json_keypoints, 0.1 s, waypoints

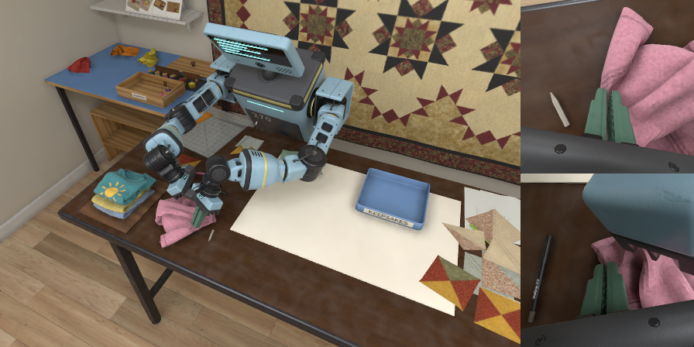R 635 6 36, -18 54 -82, 93 35 2, 2. L 720 54 35, 45 -20 -87, -36 -93 2, 4. Base. Camera 1218 603 900, -63 -38 -68, -51 86 -1
{"right": {"points": [656.8, -58.3, 134.7, 624.3, 2.4, 35.7, 645.1, 10.3, 36.2]}, "left": {"points": [666.3, 78.2, 139.3, 715.7, 43.2, 35.0, 724.5, 65.8, 34.4]}, "base": [0.0, 0.0, 0.000]}

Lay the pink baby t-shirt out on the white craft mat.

{"right": {"points": [657.5, -60.1, 142.4, 624.6, -2.5, 41.9, 643.2, 4.9, 42.1]}, "left": {"points": [662.9, 81.1, 145.7, 712.1, 44.8, 41.6, 722.0, 69.5, 41.1]}, "base": [0.1, 0.6, 0.000]}
